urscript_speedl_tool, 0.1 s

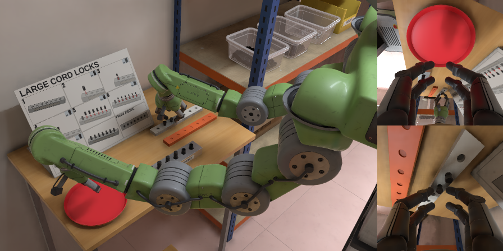R -22 904 1158, 13 90 42, -96 1 29, 22, tips 18 -19 146, 18 19 146, -18 19 147, -18 -19 146. L -238 839 754, 24 89 39, -85 0 52, 21, tips 18 19 146, 18 -19 146, -18 -18 146, -18 19 147. Base. Camera 943, 3 64 77, 100 -4 0

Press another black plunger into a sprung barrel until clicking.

speedl(in_tool([0.000, 0.000, 0.000, 0.00, 0.00, 0.00]), a=5) # right
rq_move(228) # right
set_thumb([0.000, 0.000, 0.000]) # right
set_index([0.000, 0.000, 0.000]) # right
set_middle([0.000, 0.000, 0.000]) # right
set_ring([0.000, 0.000, 0.000]) # right
speedl(in_tool([0.000, 0.000, 0.000, 0.00, 0.00, 0.00]), a=5) # left
rq_move(211) # left
set_thumb([0.000, 0.000, 0.000]) # left
set_index([0.000, 0.000, 0.000]) # left
set_middle([0.000, 0.000, 0.000]) # left
set_ring([0.000, 0.000, 0.000]) # left
set_base([0.000, 0.000, 0.00])
